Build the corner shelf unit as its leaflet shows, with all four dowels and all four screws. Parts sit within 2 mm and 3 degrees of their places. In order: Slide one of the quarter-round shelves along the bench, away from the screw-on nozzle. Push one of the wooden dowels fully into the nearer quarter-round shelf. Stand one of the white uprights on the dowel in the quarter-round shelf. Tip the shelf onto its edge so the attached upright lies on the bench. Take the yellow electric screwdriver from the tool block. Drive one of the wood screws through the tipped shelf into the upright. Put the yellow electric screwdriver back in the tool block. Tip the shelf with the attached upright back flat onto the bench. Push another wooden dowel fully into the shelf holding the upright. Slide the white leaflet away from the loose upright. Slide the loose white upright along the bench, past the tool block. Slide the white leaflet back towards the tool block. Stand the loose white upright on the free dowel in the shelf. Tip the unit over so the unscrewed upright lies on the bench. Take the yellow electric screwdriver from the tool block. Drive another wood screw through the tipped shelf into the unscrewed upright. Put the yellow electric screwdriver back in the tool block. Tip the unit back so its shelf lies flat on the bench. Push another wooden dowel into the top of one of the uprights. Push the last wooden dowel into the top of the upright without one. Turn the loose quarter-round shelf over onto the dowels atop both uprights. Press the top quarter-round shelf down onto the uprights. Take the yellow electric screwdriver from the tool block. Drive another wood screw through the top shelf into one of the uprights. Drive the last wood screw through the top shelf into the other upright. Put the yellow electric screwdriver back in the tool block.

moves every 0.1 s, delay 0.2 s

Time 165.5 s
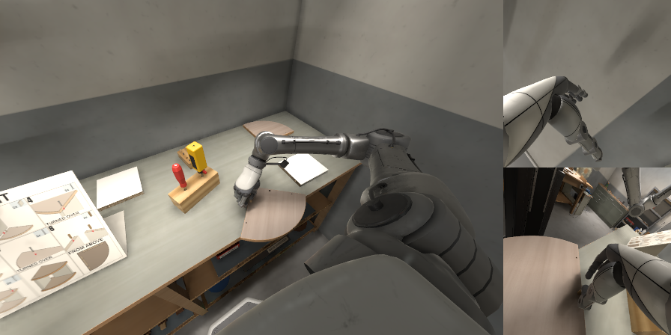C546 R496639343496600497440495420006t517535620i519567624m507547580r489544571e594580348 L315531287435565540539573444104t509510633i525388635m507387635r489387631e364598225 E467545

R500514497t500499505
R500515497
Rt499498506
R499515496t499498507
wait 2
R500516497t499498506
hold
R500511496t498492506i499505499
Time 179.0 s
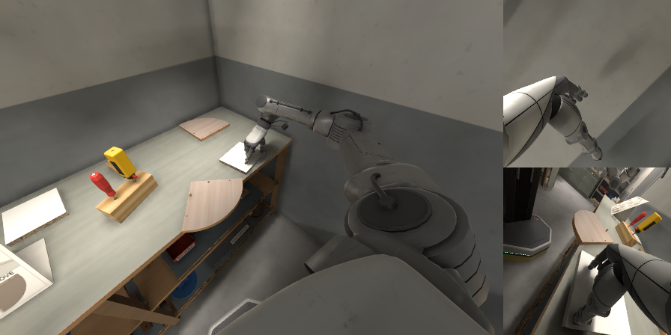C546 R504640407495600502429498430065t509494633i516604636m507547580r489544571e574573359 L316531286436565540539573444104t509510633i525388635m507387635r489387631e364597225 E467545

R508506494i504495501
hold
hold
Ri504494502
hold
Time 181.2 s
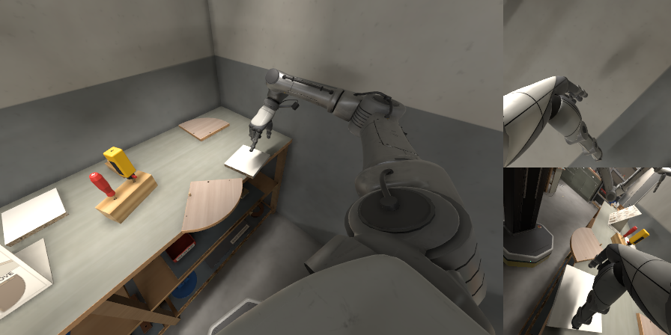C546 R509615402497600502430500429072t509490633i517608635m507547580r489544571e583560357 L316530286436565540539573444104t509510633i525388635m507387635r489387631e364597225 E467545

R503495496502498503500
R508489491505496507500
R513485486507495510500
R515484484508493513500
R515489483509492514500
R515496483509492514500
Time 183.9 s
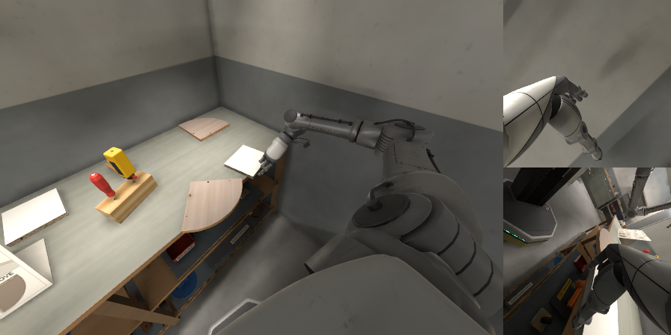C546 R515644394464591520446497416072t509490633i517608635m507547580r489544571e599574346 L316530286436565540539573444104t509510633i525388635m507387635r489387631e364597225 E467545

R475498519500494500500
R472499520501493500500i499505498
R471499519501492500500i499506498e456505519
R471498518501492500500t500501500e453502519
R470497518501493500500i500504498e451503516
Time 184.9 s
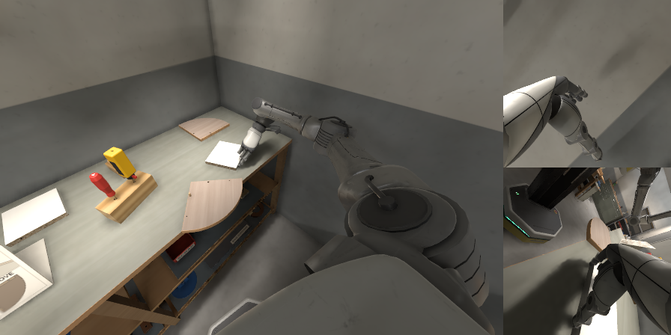C546 R488644412460591510467496406073t509490633i516613634m507547580r489544571e557579361 L316531286435565540539573444104t509510633i525388635m507387635r489387631e364597224 E467545

R506484498
R508470497501500500500t500499500
R504459498
R501454499
R500455499e503478505
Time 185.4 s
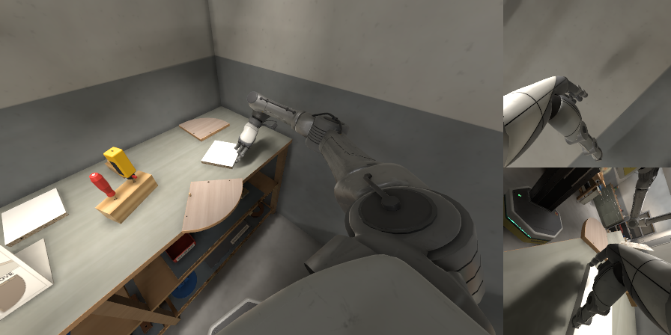C546 R487637412460591510469497405073t509490633i516612634m507547580r489544571e558577361 L316530286436565540539573444104t509510633i525388635m507387635r489387631e364597224 E467545

R500464499
R501475499
R501487499
R501495498
hold
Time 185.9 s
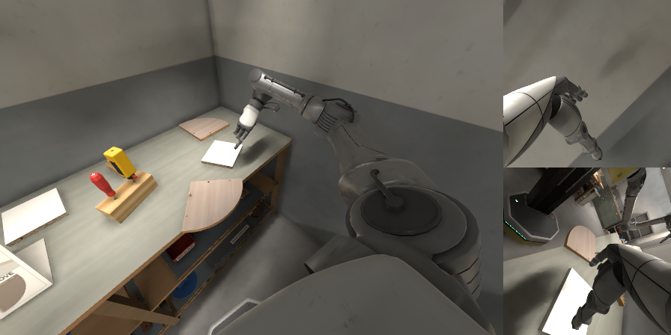C546 R487617413460591510469497405074t509489633i516612634m507547580r489544571e563567363 L316530286436565540539573444104t509510633i525388635m507387635r489387631e364597225 E467545

hold
hold
hold
hold
R500499499
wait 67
R497498499499506500500
R494497500497512501500
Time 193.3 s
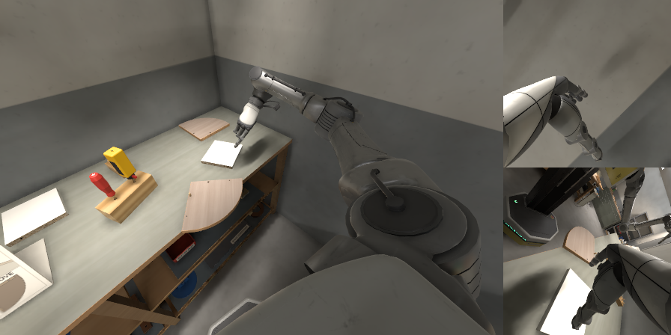C546 R487616412460591510469497405074t509489633i516612634m507547580r489544571e563567363 L316530286436565540539573444104t509510633i525388635m507387635r489387631e364597224 E467545

R492496501496516501500
R491496501496517501500
R490495501497518502500
R490495501497519502500e511501497
R490496501496519502500e509499498
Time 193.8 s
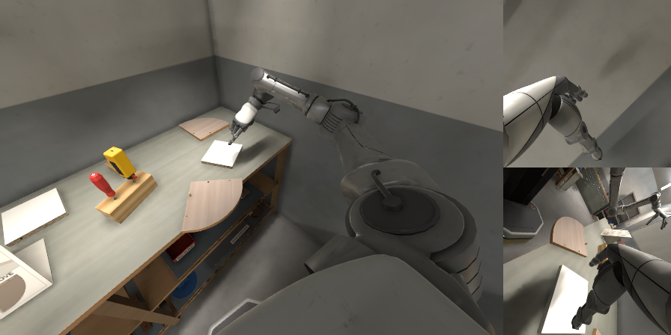C546 R483615413462591514447491416074t509489633i516612634m507547580r489544571e566568362 L316530286436565540539573444104t509510633i525388635m507387635r489387631e364597224 E467545

R490496501496518502500
R490496501496518502500
R490496501496518502500
R490496501496519501500
R490496500496519501500
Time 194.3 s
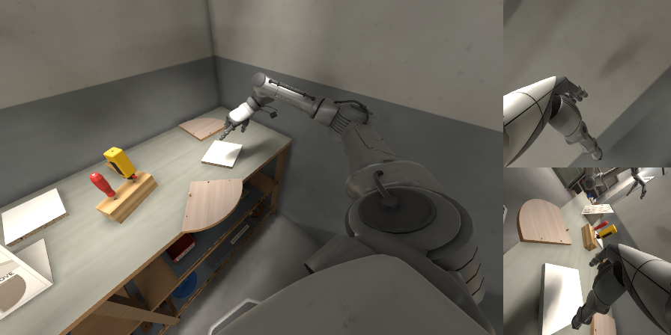C546 R478614415466592520422484439074t509489633i516612634m507547580r489544571e572568361 L316531286436565540539573444104t509510633i525388635m507387635r489387631e364597224 E467545

R490495501497518502500
R490495501497518502500
R489496501496518502500e503493500
R489496501496518502500
R490495501497518501500
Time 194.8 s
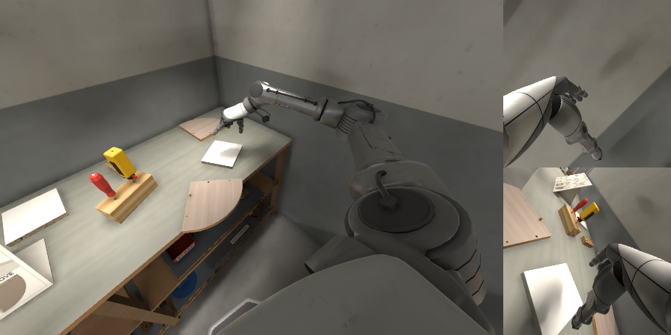C546 R471612416472593523406478474074t509489633i516612634m507547580r489544571e577565360 L316530286436565540539573444104t509510633i525388635m507387635r489387631e364597225 E467545

R490496501497519501500
R490495501496519501500
R490495501496518502500
R489496502496518502500
R489497502496519502500
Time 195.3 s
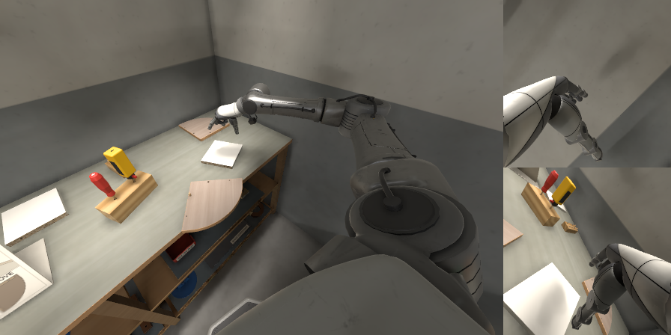C546 R466610418479595525403476508074t509489633i516612634m507547580r489544571e577562360 L316530286436565540539573444104t509510633i525388635m507387635r489387631e364597225 E467545

R489496502497519501500
R490495501497519501500
R489495501496518502500
R490496502496518502500
R490497502496519501500
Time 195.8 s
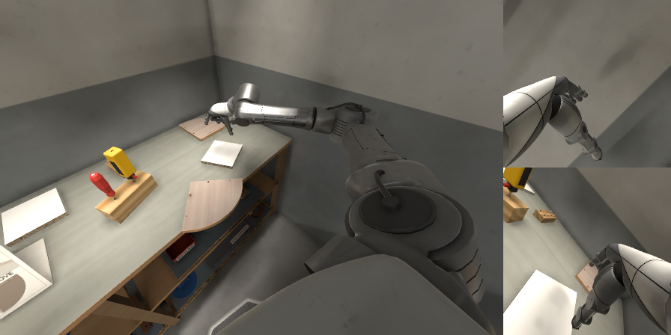C546 R461608419484596524411476539074t509489633i516612634m507547580r489544571e573568361 L316530286436565540539573444104t509510633i525388635m507387635r489387631e364597225 E467545

R490496502497519501500
R489495502497519501500
R489496502496518501500
R490496502496518501500
R490495502496518501500
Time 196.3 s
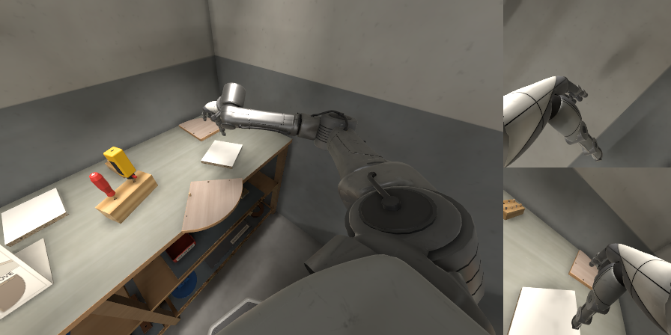C546 R455606421490597520433479571074t509489633i516612634m507547580r489544571e560575362 L316530286436565540539573444104t509510633i525388635m507387635r489387631e364597225 E467545

R490495502496519500500
R490496502496519500500
R490496502497518501500
R490496502497518501500
R490495502496518501500e467496500
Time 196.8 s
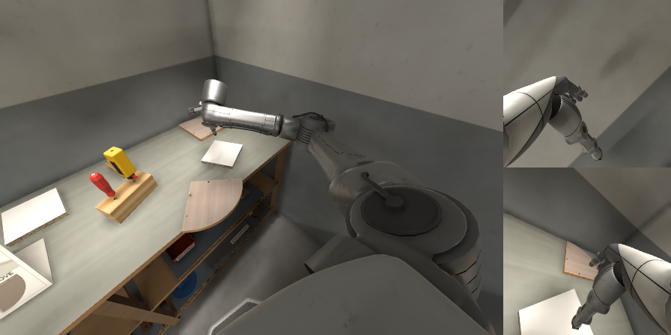C546 R449605422494599515461484591074t509489633i516612634m507547580r489544571e546577363 L316530286436565540539573444104t509510633i525388635m507387635r489387631e364597225 E467545

R490496502496518501500e467495499
R490497502496518501500e466495498
R490498502496518500500
R491500502496518500500
R491502502497517501500
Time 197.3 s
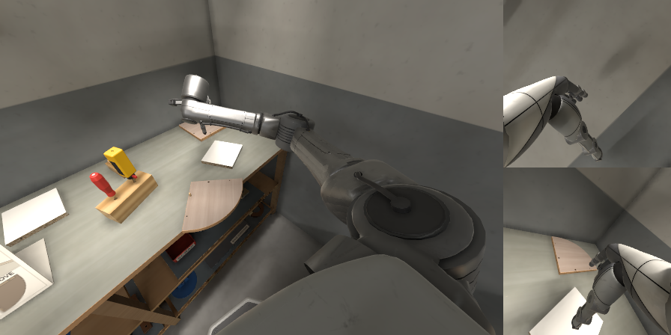C546 R444604423496600509491491599074t509489633i516612634m507547580r489544571e533576362 L316531286436565540539573444104t509510633i525388635m507387635r489387631e364597225 E467545

R495502501498511501500
R499500500500504500500
hold
hold
hold
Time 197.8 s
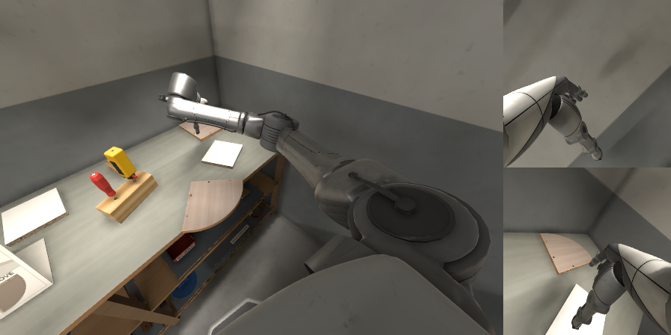C546 R441605424497600506511495599074t509489633i516612634m507547580r489544571e521574360 L316531286436565540539573444104t509510633i525388635m507387635r489387631e364597225 E467545

hold
R502499500
hold
hold
R502500499
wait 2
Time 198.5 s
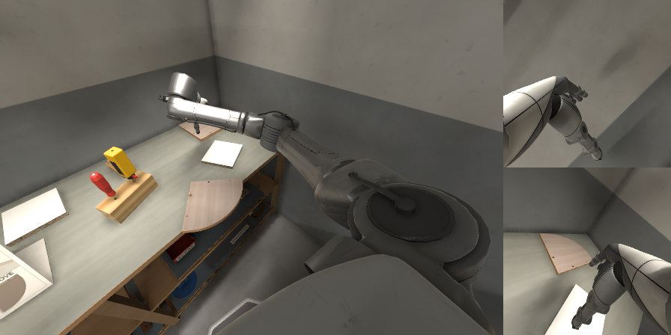C546 R441605424497600506511494599074t509489633i516612634m507547580r489544571e521575360 L316531286436565540539573444104t509510633i525388635m507387635r489387631e364597224 E467545

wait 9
R497505501498508501500
R493514502496515501500
R492527502497514501500
R494538501498510500500
R499545500499506500500
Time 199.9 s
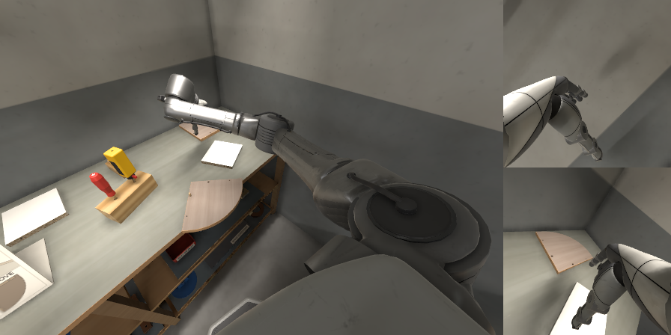C546 R439608425497600503521498598074t509489633i516612634m507547580r489544571e515575358 L316530286435565540539573444104t509510633i525388635m507387635r489387631e364597225 E467545

R501545499e492517490
R502537499e496513493
R502524499
R502511499
R501503499
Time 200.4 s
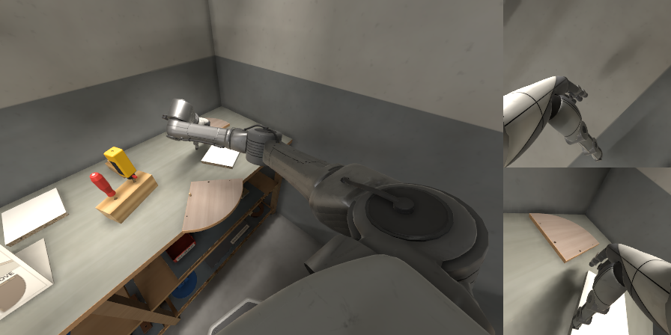C546 R438630425497600501531500595074t509489633i516612634m507547580r489544571e509582353 L316531286436565540539573444104t509510633i525388635m507387635r489387631e364597224 E467545

hold
hold
R502499499
hold
hold
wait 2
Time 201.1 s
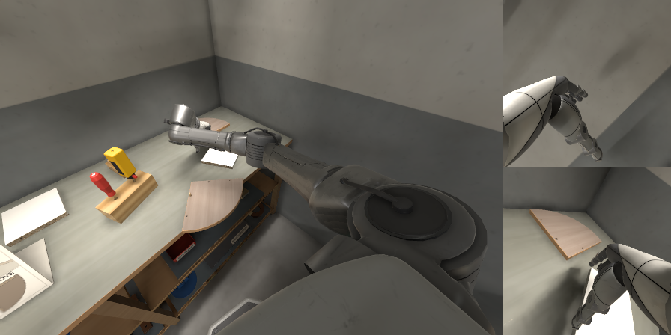C546 R438633425497600502531499595074t509489633i516612634m507547580r489544571e509584353 L316531286436565540539573444104t509510633i525388635m507387635r489387631e364597225 E467545

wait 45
R501505500
R500513500
R500520500
R501523499
R505519498
R509512497
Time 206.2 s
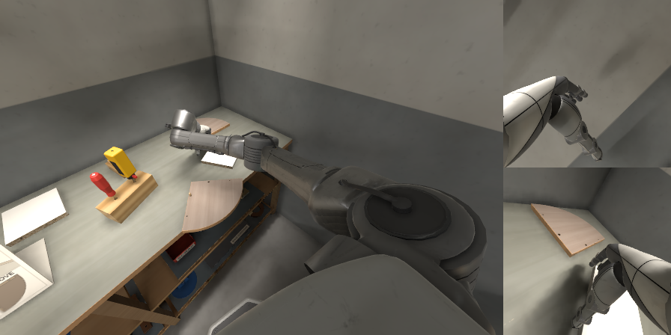C546 R437641425497600501531500595074t509489633i516612634m507547580r489544571e507587350 L316531286436565540540573444104t509510633i525388635m507387635r489387631e365597225 E467545

R513505494501498500500
R515500490501496500500
R519499485500493501500
R523499480499490500500e542510508
R526499478499487500500
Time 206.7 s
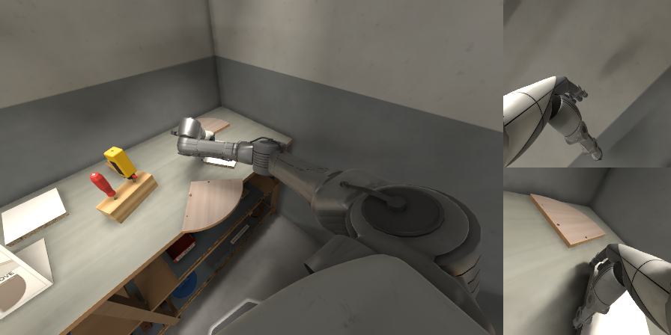C546 R442644422497600503527498596074t509490633i516612634m507547580r489544571e514591351 L316531286436565540539573444104t509510633i525388635m507387635r489387631e364597225 E467545

R527499478499486500500
R529500479499487500500
R530500480499487500500
R531500481499487500500e544500500
R531500483499487500500e544496499
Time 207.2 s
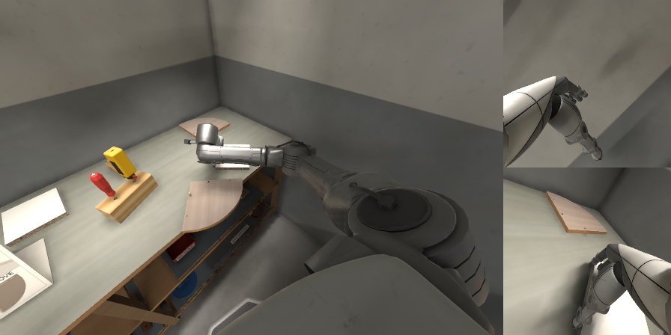C546 R456644411496600502504498600074t509490633i517612634m507547580r489544571e539596354 L316530286436565540539573444104t509510633i525388635m507387635r489387631e364597225 E467545

R532500485499487500500
R532499486499486500500t500501500i500499500
R533499488500486500500
R534500489500487500500
R535500491499487500500i499499501
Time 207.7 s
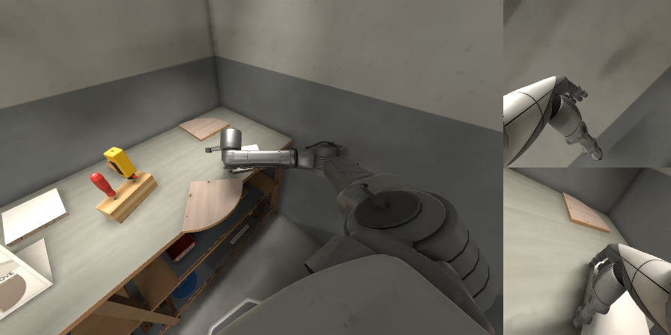C546 R472644403496600501480499598073t509490633i517612634m507547580r489544571e563596353 L316531286436565540539573444104t509510633i525388635m507387635r489387631e364597225 E467545

R535500492499487500500t500499500i499497501
R534499494499487500500t500499499i499495501
R531499496499488500500i500495501
R525499498500491500500i500497501e524482495
R517498498500494500500t500499500i500499500
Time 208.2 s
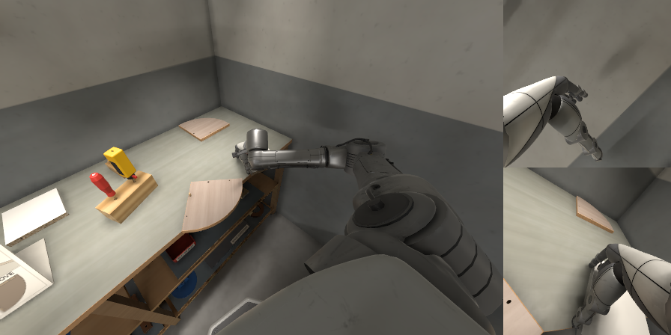C546 R489644399496600500457499590071t509490633i516608635m507547580r489544571e585589349 L316531286436565540539573444104t509510633i525388635m507387635r489387631e364597225 E467545

R506493496i500499500
R497485495t500500501i500499500
R495471496500500500500i500503500
R498459498i500505499
R500453499i500505499
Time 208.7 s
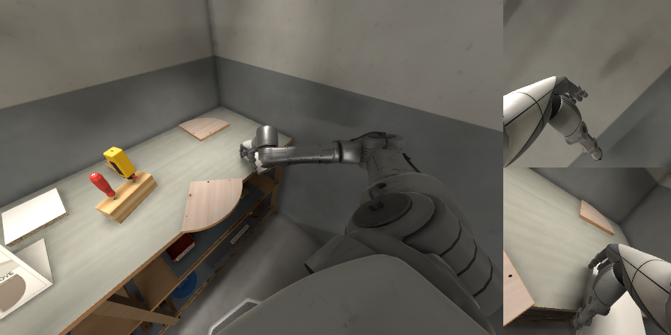C546 R493638397496600499450499587071t509489633i516607636m507547580r489544571e593580348 L316530286436565540539573444104t509510633i525388635m507387635r489387631e364597225 E467545

R501454499
R500463499
R500475499
R501487499i500501500
hold
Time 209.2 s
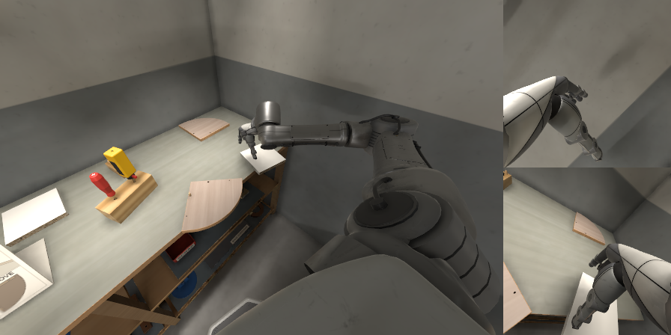C546 R493619397496600499450499587073t509490633i516611635m507547580r489544571e594570350 L316530286435565540539573444104t509510633i525388635m507387635r489387631e364597225 E467545

R500499499
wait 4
R500499499
hold
hold
hold
B499504500
B497516499
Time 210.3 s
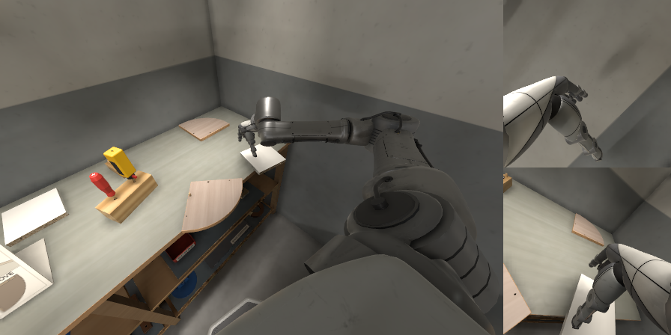C546 R493617397496600499450499587072t509490633i516611635m507547580r489544571e594569351 L316530286436565540539573444104t509510633i525388635m507387635r489387631e364597225 E467545

B494528499
B493532499
B494524500
hold
hold
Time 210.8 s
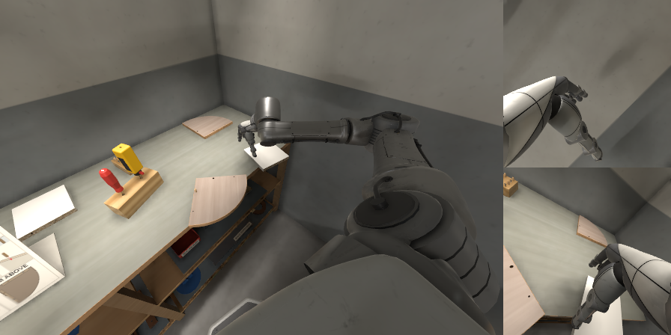C546 R493616397497600499450499587072t509490633i516611635m507547580r489544571e594569351 L315531286436565540540573444104t509510633i525388635m507387635r489387631e364597224 E467545

hold
hold
hold
hold
hold
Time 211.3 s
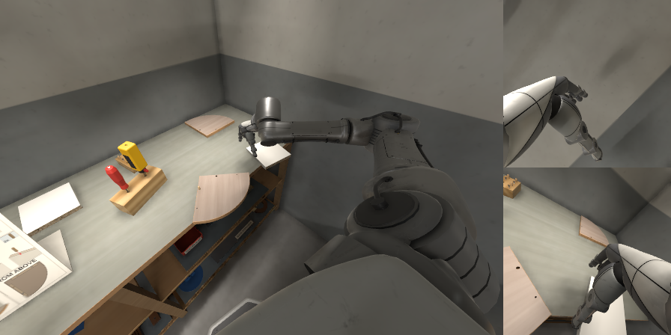C546 R493617397496600499450499587072t509490633i516611635m507547580r489544571e593569349 L316530286435565539539573444104t509510633i525388635m507387635r489387631e363597224 E467545

hold
hold
hold
hold
Ri502502500m500501508r500499504
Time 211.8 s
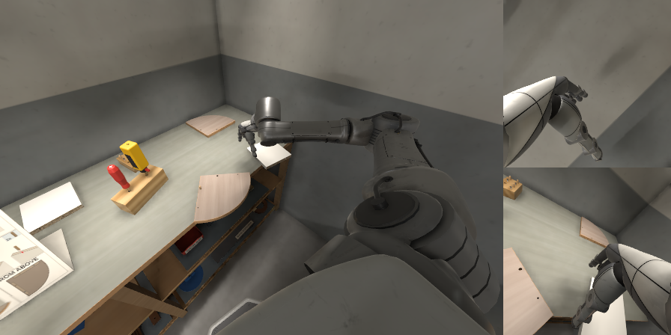C546 R493617397496600499450499587072t509490633i516611635m507547580r489544571e594569351 L316530286436565540539573444104t509510633i525388635m507387635r489387631e364597225 E467545

Ri505502500m499510531r500497520
Ri507501500m499539550r498520549
Ri506500500m500555543r497557556
Ri504500500m501549523r498570538
Rm501529504r501545512
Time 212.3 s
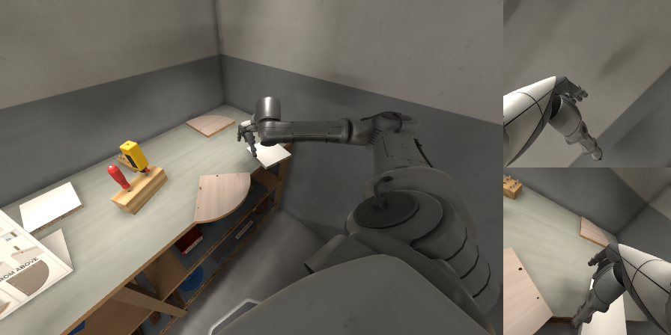C546 R493617397496600499450499587078t509490633i521612635m505556612r489542594e594569351 L316530286436565540539573444104t509510633i525388635m507387635r489387631e364597225 E467545

Rm501516501r502520498
Rm500509500r502508498
hold
R503499499502500501500t501504501i500495501m500494500r500497500
R510498497507500504500t501508501i500491501m500490500r500490500
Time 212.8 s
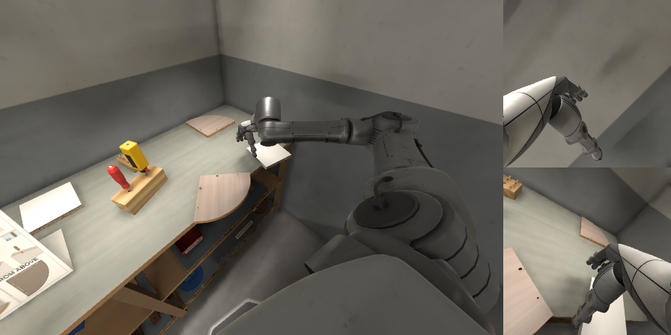C546 R493617397496600499450499587104t509490633i525612635m507612635r489610631e594569351 L316530286436565540539573444104t509510633i525388635m507387635r489387631e364597225 E467545

R518497495511500507500t502510500i500489500m500487500r500487500
R523496495515500509500t502511500i500489500m500489500r500489500
R525496495516499510500t502509500i500490500m500489500r500489500
R525497495516499510500t502510500i500489500m500489500r500489500
R524497495517500510500t502510500i500489500m500489500r500489500
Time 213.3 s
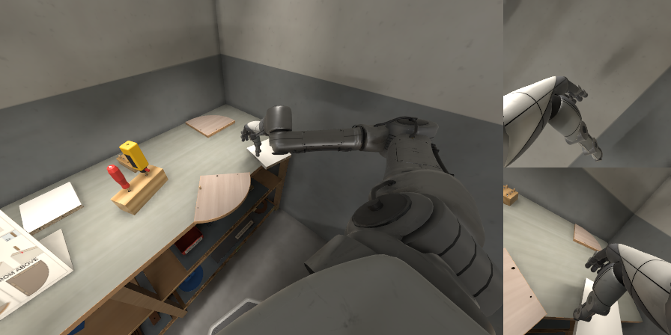C546 R499615397488598514451482585082t510501634i525600635m506599635r489599631e604569344 L316530286436565540539573444104t509510633i525388635m507387635r489387631e364597225 E467545

R524498494517500510500t502510500i500489500m500489500r500489500
R524498494517499510500t502510500i500495500m500495500r500495500
R524498495517499510500t500503500i500495500m500496500r500496500
R525499495517500511500t500503500m500498500
R525499495517500511500t500501500i500498500m500499500
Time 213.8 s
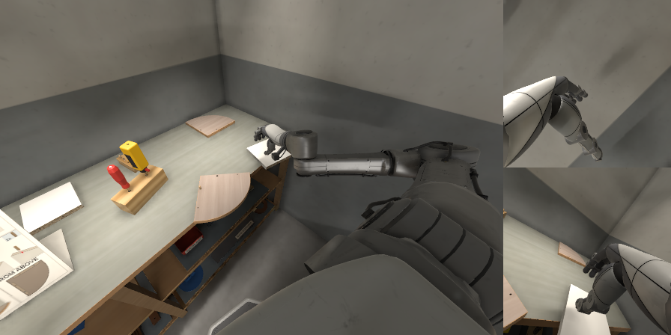C546 R512613395469584544457446572050t513517634i525584636m506583635r489583631e622582321 L315530286436565540539573444104t509510633i525388635m507387635r489387631e364597225 E467545

R525499496517500510500t501514498i499492499m500496499
R525499497517500510500t500501500i500499500m500499500
R525499497517500510500t500499500i500501500
R525500497517500510500t499495501m500502501
R524502497516500510500
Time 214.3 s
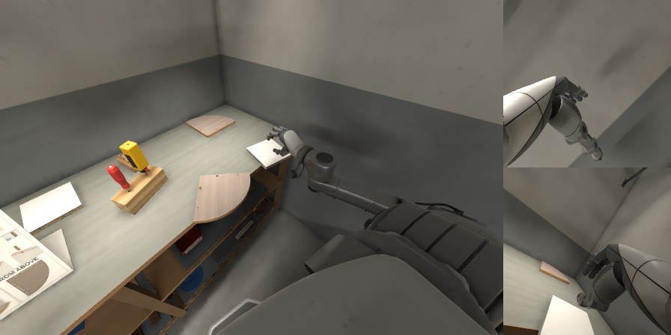C546 R522611395455563564468422554037t514525633i524578635m506580635r489582631e621609295 L315530286436565540539573444104t509510633i525388635m507387635r489387631e364597225 E467545

R524505497516500510500
R523507498517500510500
R523509498517500510500
R522513499517500511500
R521522501516500511500
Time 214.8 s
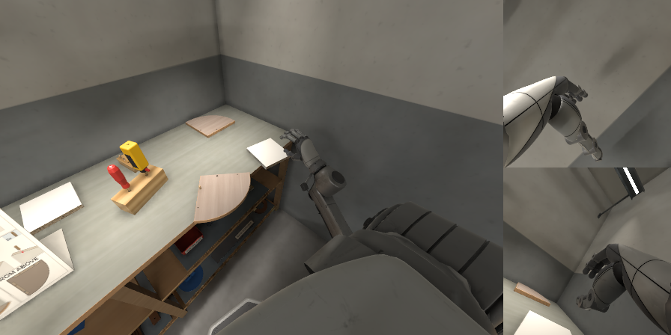C546 R535611394446533578482405527045t514520634i525581635m506582636r489582631e580644269 L315531287436565540540573444104t509510633i525388635m507387635r489387631e364597225 E467545

R517532504514500509500e460505516
R509543507510501506500e472502519
R502550508505501504500e483500519
R498552508502500502500e490500518
R496546507
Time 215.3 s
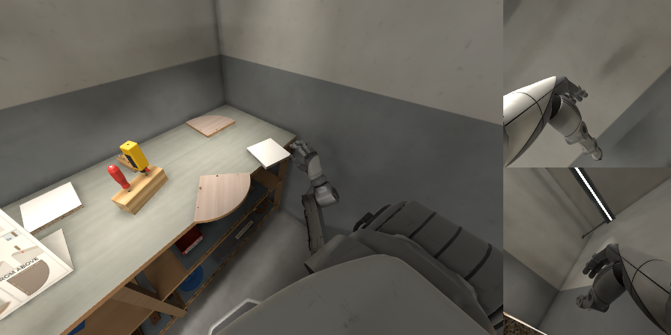C546 R544624395443502582498400501045t514520634i525581635m506582636r489582631e556648274 L315531287436565540539573444104t509510633i525388635m507387635r489387631e364597225 E467545

R496535506
R498522504
R500510502
hold
hold
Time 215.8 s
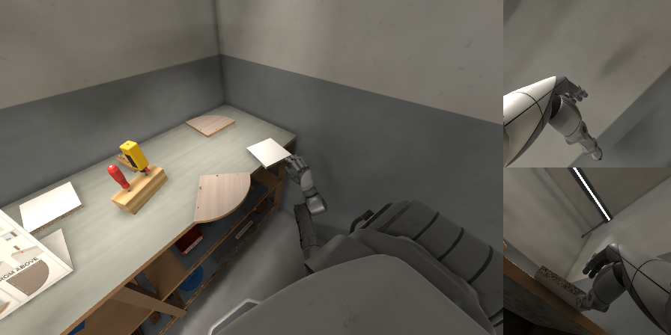C546 R542645399443499582500400499045t514520634i525581635m506582636r489582631e553648282 L315530286436565540539573444104t509510633i525388635m507387635r489387631e364597225 E467545

R497499505
R492499511
R488499518
R486499522
R486499522
